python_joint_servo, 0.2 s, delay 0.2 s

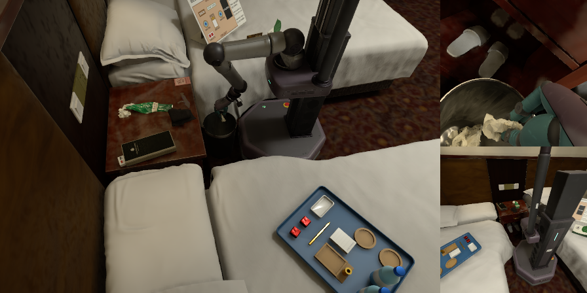R joints -5 93 -19 114 -17 -67 18, 374 -60 330, 0 0 -100, 99 11 0, 0, tips 17 39 126, 25 49 125, 8 49 127, -11 43 56, -22 42 51. Torso joints 433. Base. Camera 476 1063 1546, -5 -59 -80, -100 10 -1
arm.servo_j([-0.082, 1.616, -0.332, 1.989, -0.296, -1.161, 0.321])
arm.gripper.move(0.000)
arm.move_thumb(0.017, 0.039, 0.126)
arm.move_index(0.025, 0.049, 0.125)
arm.move_middle(0.008, 0.049, 0.127)
arm.move_ring(-0.011, 0.043, 0.056)
arm.move_little(-0.022, 0.042, 0.051)
torso.move(0.433)
base.move(0.000, 0.000, 0.000)

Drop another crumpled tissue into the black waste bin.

arm.servo_j([-0.075, 1.668, -0.318, 1.933, -0.277, -1.155, 0.311])
arm.gripper.move(0.020)
arm.move_thumb(0.015, 0.027, 0.125)
arm.move_index(0.024, 0.064, 0.126)
arm.move_middle(0.007, 0.067, 0.126)
arm.move_ring(-0.010, 0.041, 0.063)
arm.move_little(-0.021, 0.039, 0.057)
